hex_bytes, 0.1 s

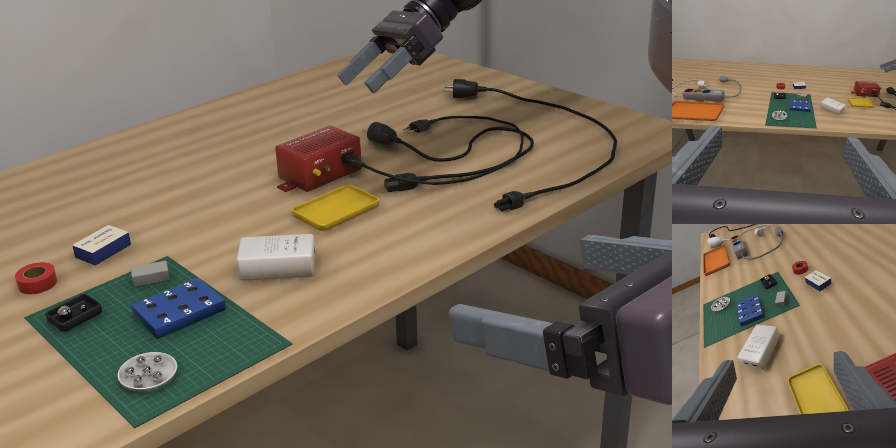R 5 467 1282, -74 51 -44, -40 19 90, 88. L 102 308 468, -63 27 73, 76 4 64, 110. Camera 1475, -3 48 88, 100 7 0

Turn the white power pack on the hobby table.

7D57AE90A7C8797866333800800800800800800000
